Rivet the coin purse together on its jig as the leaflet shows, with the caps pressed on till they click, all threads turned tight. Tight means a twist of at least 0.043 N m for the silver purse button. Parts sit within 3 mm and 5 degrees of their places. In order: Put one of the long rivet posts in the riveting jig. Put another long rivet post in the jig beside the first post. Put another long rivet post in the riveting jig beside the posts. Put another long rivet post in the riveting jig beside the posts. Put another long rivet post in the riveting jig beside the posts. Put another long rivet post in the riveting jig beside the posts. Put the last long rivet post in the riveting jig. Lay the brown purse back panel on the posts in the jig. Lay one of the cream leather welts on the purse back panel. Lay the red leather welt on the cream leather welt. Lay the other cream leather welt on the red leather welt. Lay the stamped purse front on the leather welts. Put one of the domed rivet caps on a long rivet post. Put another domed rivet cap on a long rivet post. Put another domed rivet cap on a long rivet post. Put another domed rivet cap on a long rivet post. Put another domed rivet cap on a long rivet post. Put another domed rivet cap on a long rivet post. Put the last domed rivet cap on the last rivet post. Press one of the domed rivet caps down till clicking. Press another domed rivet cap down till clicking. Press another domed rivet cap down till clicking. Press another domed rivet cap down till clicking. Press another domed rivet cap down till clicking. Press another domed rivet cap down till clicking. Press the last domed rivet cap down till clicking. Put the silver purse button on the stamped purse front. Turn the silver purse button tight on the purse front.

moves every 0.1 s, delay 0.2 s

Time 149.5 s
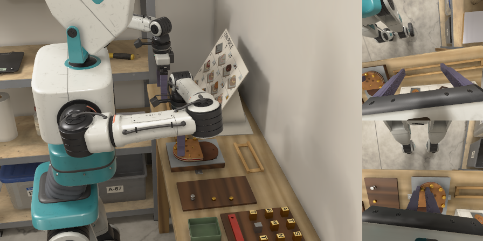C531 R500722565500600500498500600019e514644492 L482707639500600500485500599120e422646683

R515494474
R521499464
R524502458
R525502457500500500503
R525501457
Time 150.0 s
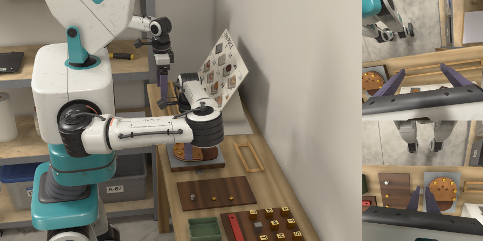C531 R508719550500600500498500600019e513643475 L482707638500600500485500599120e422646683

R525501456e488500459
R525501456
R524501458
R520506465
R515512474
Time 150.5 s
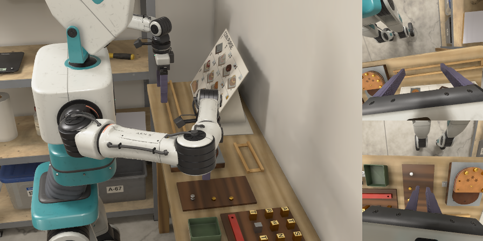C531 R521720526500600501499499600022e505645452 L482707638500600500485500599120e421646683

R509516485
R504516494
R501511499
R500505500
hold
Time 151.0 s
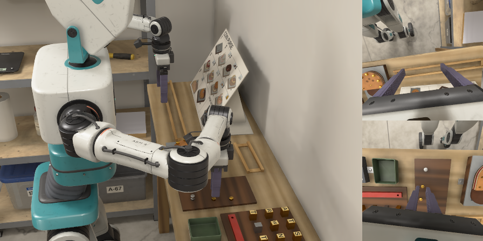C531 R526727518500600500499500600022e503648447 L482707638500600500485500599120e422646683

R500500500
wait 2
R500506500
R500512500
R500514500
R500512500
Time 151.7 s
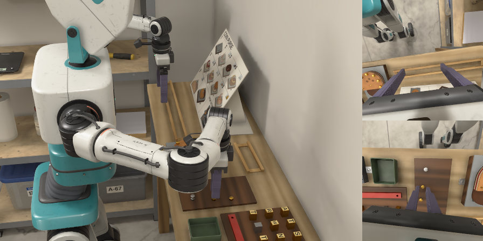C531 R526729518500600500499500600022e503650447 L482707639500600500485500599120e422646683

R500507500
hold
hold
R500500500500499500478
hold
hold
